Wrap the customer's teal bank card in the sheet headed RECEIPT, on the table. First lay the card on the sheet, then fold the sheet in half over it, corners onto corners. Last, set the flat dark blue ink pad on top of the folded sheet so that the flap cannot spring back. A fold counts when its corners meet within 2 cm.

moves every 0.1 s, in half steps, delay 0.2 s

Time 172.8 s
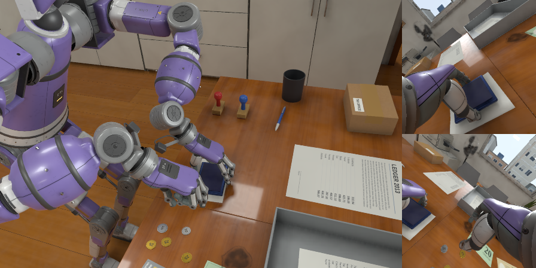C541 R481645359507600500599493486033t515513625i515580625m506543574r490540566e385607330 L493673403501600500402501521077t516496625i524403627m506405625r490457556e481593476

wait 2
Lt499496501m500505500r500501502
Lt499504500i500499499m500499500r500501505
Lt499508500m500497500r500503507
Lt499508500m500496500r500501506
Lr500501505
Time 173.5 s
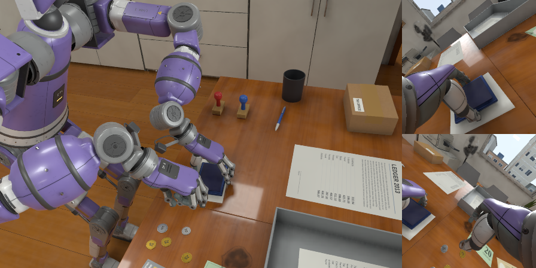C541 R481645359507600500599493486033t515513625i515580625m506543574r490540566e385607330 L493673403501600500402501521082t515500625i524402626m506404625r490458560e481593476

Lt500504500i500497500m500496500
Lt501504499i500496500m500496500r500501502
L500498500
Li500499500
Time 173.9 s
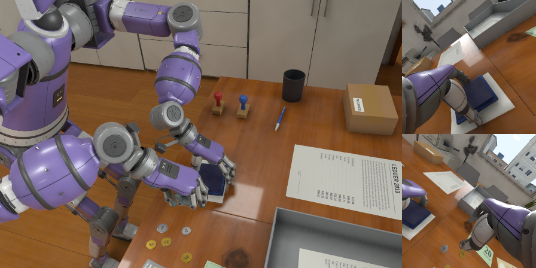C541 R481645359507600500599493486033t515513625i515580625m506543574r490540566e385607330 L493673403501600500402501521094t515507624i524399626m506399625r490459565e481593476

Lt500502500i500499500m500498500
L500498500
L500490500
L500474500
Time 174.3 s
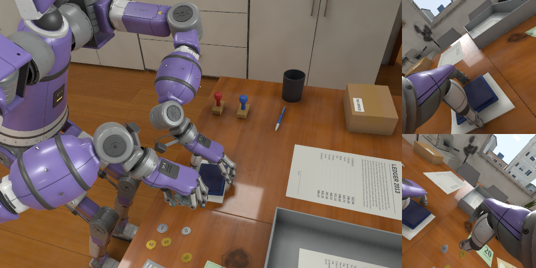C541 R481645359507600500599493486033t515513625i515580625m506543574r490540566e385607330 L493673403501600500402501521096t515510624i524398626m506397626r490460566e481592476

L501454503
L505426511499508497500e506448526
L509406523497516493500e507432546
L515404542497518491500e506430569
